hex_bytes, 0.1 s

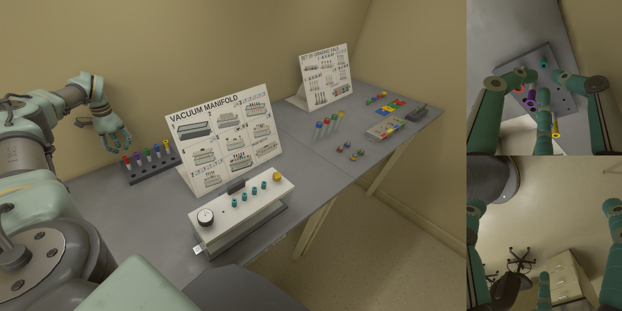R 530 171 -79, 0 100 0, 89 0 -45, 142, tips 0 -84 145, 73 42 146, -72 42 146. L -432 509 602, 0 100 0, -65 0 76, 20, tips 0 18 146, 16 -9 146, -16 -9 146. Base. Head 35 42. Camera 612, 0 68 74, 100 0 0

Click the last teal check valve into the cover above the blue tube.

8008008008008008000008008008008008008008008008007FC7FA83A800800800DAC800800800800800800800800800800800800800800
